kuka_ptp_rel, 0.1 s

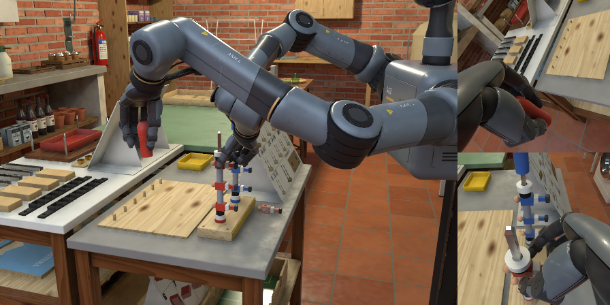R joints 116 28 -116 81 -77 93 21, 549 -72 203, 56 -18 -81, -54 -82 -19, 15, tips 17 24 123, 25 69 125, 6 43 71, -13 40 62. L joints 72 49 -32 69 88 -86 -26, 701 207 341, 0 1 -100, -55 83 0, 15, tips 17 -33 123, 25 -63 124, 6 -65 124, -14 -59 121. Torso joints 611. Base. Camera 520 1105 586, 2 -96 -29, -100 -2 0

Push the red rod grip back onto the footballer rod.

R: PTP_REL {A1 0.39, A2 0.20, A3 0.23, A4 0.85, A5 0.22, A6 0.22, A7 0.57}
R: GRIP(16.1)
R: SET_middle({middle_x 0.0, middle_y 0.6, middle_z 1.2})
L: PTP_REL {A1 -0.04, A2 0.06, A3 0.03, A4 0.11, A5 0.02, A6 0.00, A7 0.04}
L: GRIP(0.0)
